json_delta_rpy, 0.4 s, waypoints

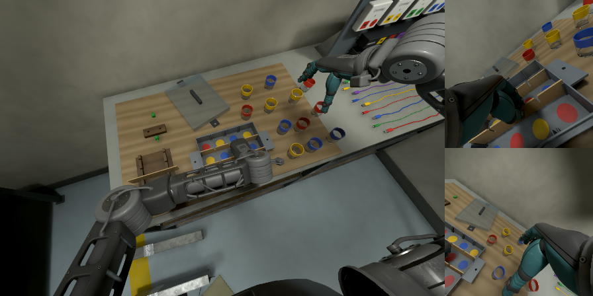R 445 -375 326, 0 1 -100, 100 0 0, 96, tips 15 -12 123, 21 106 124, 4 106 125, -13 107 122. L 426 -170 63, 4 3 -100, -100 1 -4, 0, tips 15 -40 124, 23 -53 125, 7 -53 125, -10 -43 55. Base. Camera 216 -20 697, 38 -14 -91, -33 -94 0

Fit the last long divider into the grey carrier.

{"right": {"position": {"x": 0.4, "y": 0.1, "z": 0.8}, "rotation": {"roll": -0.5, "pitch": 0.1, "yaw": 0.0}}, "left": {"position": {"x": 0.0, "y": 0.0, "z": -10.0}, "rotation": {"roll": -0.2, "pitch": -0.2, "yaw": 0.0}, "thumb": {"thumb_x": 1.9, "thumb_y": -14.5, "thumb_z": -6.0}, "index": {"index_x": -1.5, "index_y": 5.7, "index_z": -2.4}, "middle": {"middle_x": -1.3, "middle_y": 8.8, "middle_z": -4.8}, "ring": {"ring_x": 0.0, "ring_y": 0.9, "ring_z": 0.8}}}
